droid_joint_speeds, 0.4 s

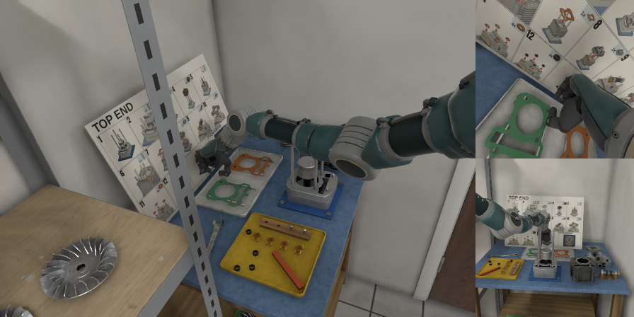R joints 38 33 -6 45 43 -50 -23, 666 -448 845, 3 0 -100, 100 -2 3, 13, tips 17 27 106, 17 67 108, 6 43 74, -10 40 66, -21 39 60. Torso joints 790. Base. Camera 206 216 1443, 41 -72 -57, -90 -43 -10

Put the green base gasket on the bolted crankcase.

[0.01, -0.01, 0.00, -0.02, 0.00, 0.01, -0.01, 0.87, 0.000, 0.000, 0.000, 0.000, 0.000, 0.000, 0.000, 0.000, 0.000, 0.000, 0.000, 0.000, 0.000, 0.000, 0.000, 0.000, 0.000, 0.000, 0.000]
